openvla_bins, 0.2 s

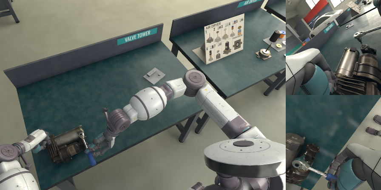R -269 289 1008, -83 56 -6, 30 53 79, 12, tips 21 40 153, 34 71 154, 9 75 154. L -515 259 1061, 1 42 91, -35 85 -38, 0, tips 30 -55 100, 25 -63 155, 8 -54 93. Base. Camera 1134, 5 -58 -81

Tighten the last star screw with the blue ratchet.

110 136 123 124 156 167 0 128 128 128 128 128 128 128 128 128 128 128 128 128 128 128 0 128 128 128 128 128 128 128 128 128 128 128 128
